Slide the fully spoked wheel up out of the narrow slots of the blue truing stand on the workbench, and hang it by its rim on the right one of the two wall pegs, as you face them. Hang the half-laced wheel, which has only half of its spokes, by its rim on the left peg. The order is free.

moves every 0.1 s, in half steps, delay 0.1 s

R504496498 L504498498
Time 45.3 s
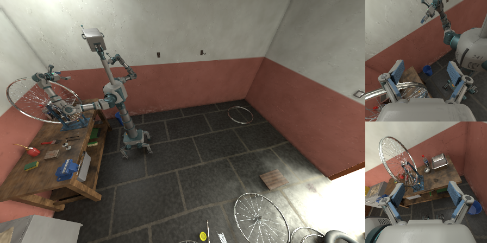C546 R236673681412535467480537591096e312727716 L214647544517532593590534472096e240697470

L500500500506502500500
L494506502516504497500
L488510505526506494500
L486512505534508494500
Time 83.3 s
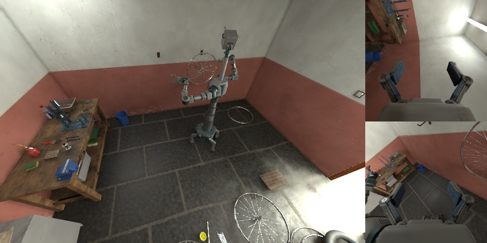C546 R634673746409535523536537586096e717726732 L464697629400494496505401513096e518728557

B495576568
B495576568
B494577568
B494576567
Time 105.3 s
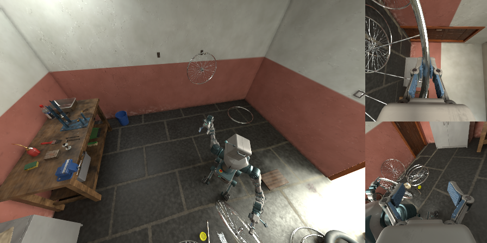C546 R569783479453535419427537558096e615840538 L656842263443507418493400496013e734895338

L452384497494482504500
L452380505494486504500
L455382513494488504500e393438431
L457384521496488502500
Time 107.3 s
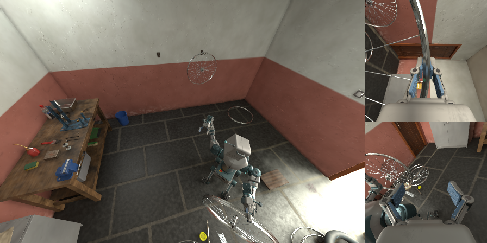C546 R568783480453535419427537558096e615840538 L628772276474501403498400500012e669841305

R504486504e494490502 L504478504e500490504
R504480506498500500500e494484506 L504470506e505484508
R506474506e495478508 L507462508e507476510
R506468506e495470508 L506460506500500500500e509470509
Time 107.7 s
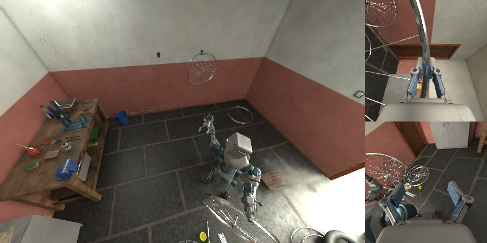C546 R568781480453534418427537557096e615838539 L628769277474500403499400500012e669838305

R504462502e497462510 L504458502e509464509
R504454502e497456512 L504450504e511456511
R504450506498500502500e495452514 L506442506e511452511
R504444506e495446514 L506436506e509446511
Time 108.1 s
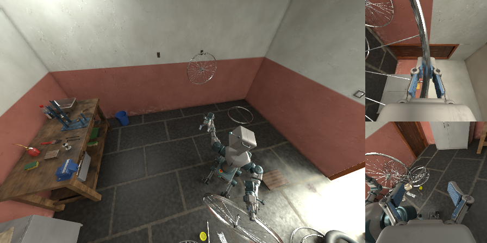C546 R569771481453534418427537557096e615830541 L629759277474499403499400501012e671830307

R504448504e495448514 L504444504502500500500e509450511
R504452502e495450512 L502448502e509454513
R504454502e497452512 L504448502e511458513
R504454502e497452512 L504448504e511456513
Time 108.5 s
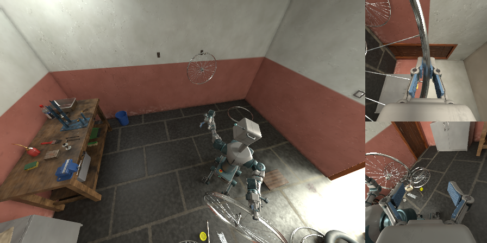C546 R569762481453533418427537557096e614819544 L629749278474500403499400501012e673819310

R504454502e497454512 L504450504e511454511
R502458504e497456510 L504454504e509456511
R502456504e497456510 L504452504e509456511
R504458502e497456510 L502454504e509458511
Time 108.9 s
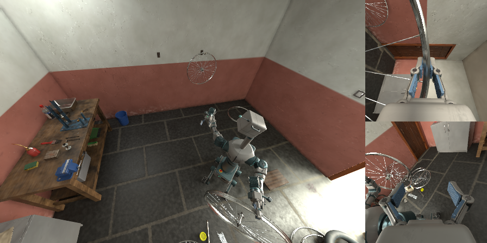C546 R569752481453533418427537557096e614810547 L629739278474500403499400501012e676809313

R504456502e497454510 L504450504e509456511
R502456502e499454510 L504452502e507458512
R502456502e499454510 L504450502e507456512
R504454504e497452510 L504452504e507454512
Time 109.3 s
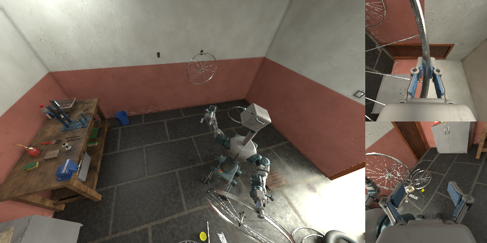C546 R569743481453533418427537557096e614800549 L629730278474499403499400501012e678800315

R504454504e497452510 L504450504e509454511
R504452502e499450510 L504448502e507452512
R504452502e499448510 L502448502e505452510
R504458502e499454508 L502454502e505456510
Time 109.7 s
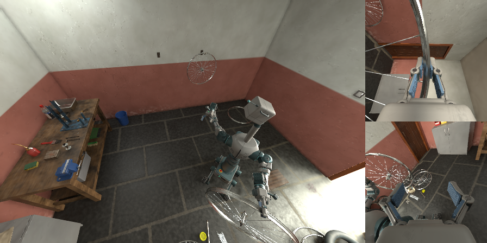C546 R569735481453533418427537557096e614790552 L629722278474499403500400501012e680791317

R502456502500500500500e497454508 L502452504e507456510
R502452502e497448508 L504448504e507450510
R504452504e499450508 L506448504e505452510
R504454502e499452508 L504450502e505452508
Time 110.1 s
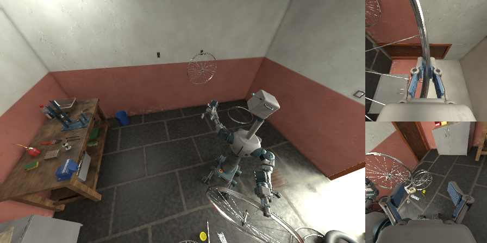C546 R569725481453534418427537557096e614779554 L629713277474499403500400501012e682781319

R504456502e498454506 L502454502e505456508
R504454502e498452506 L504452502e503454508
R504456502e498454506 L504452502e503456508
R504456502e498454506 L504452502e503454508
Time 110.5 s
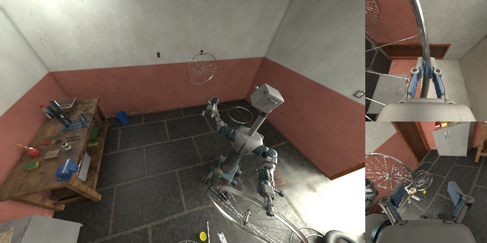C546 R569716481453534418427537557096e614769555 L629704277474499403499400501012e683772321

R504452502500500500500e498448506 L504448502502500498500e503450508
R502454502e500448506 L504448504e502450506
R502456502e500454506 L504454504e502456506
R504456502e500454504 L504454502e500456506
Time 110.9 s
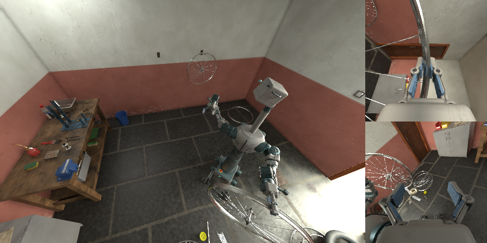C546 R569706480453534418427537557096e614759557 L629694277474500403498400500012e684761322

R504456502500500500500e500454504 L504452502e500456506
R504454502e500452504 L504452502e500454504
R504458504e500456504 L504454504e500456504
R504460504e500458504 L504454504502500500500e500458504
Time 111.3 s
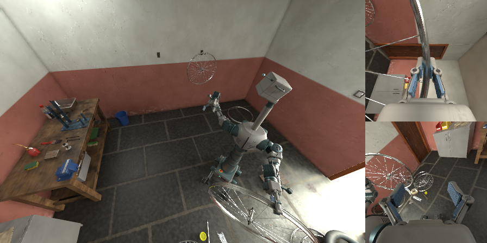C546 R568697480454534418427537557096e615749558 L628685277475500403499400500012e685753323

R504460502e500458504 L504454502e500458504
R504460502e502458504 L504456502e500460504
R504460504e502458504 L504458502e500462504
R504464504500500500500e504462504 L504460504e502464504
